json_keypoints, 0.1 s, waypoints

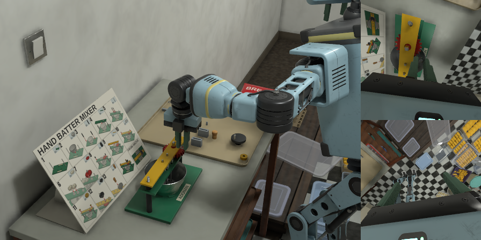R 383 -347 345, 0 0 -100, 0 -100 0, 110. L 242 632 168, 0 0 -100, -88 -47 0, 14. Base. Camera -730 1453 1067, 65 -54 -53, -64 -77 1
{"right": {"points": [382.4, -347.3, 465.0, 382.6, -282.1, 345.1, 382.5, -412.1, 345.0]}, "left": {"points": [241.8, 632.2, 288.3, 226.9, 624.2, 168.3, 257.4, 640.3, 168.4]}, "base": [0.0, 0.0, 0.000]}

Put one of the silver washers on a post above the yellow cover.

{"right": {"points": [382.1, -347.4, 466.0, 382.1, -282.4, 346.0, 382.1, -412.4, 346.0]}, "left": {"points": [205.7, 763.9, 327.0, 191.0, 757.7, 207.0, 219.7, 772.4, 207.1]}, "base": [0.2, 0.0, 0.000]}
